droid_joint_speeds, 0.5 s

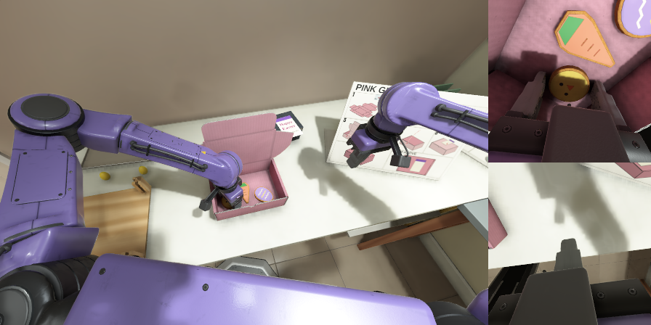R joints 130 62 54 114 -43 -100 56, 454 -272 172, 0 0 -100, 35 -94 0, 0. L joints 104 35 59 126 -73 -76 69, 353 89 18, -1 0 -100, -66 -75 0, 68. Torso joints 712. Base. Head 7 56. Camera 120 9 615, 55 7 -83, 12 -99 0

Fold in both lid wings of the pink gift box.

[0.00, 0.00, 0.00, 0.00, 0.00, 0.00, 0.00, 1.00, 0.14, 0.03, 0.04, 0.05, 0.17, -0.06, -0.01, 0.28, 0.000, 0.000, 0.000, 0.000, 0.00, 0.00]
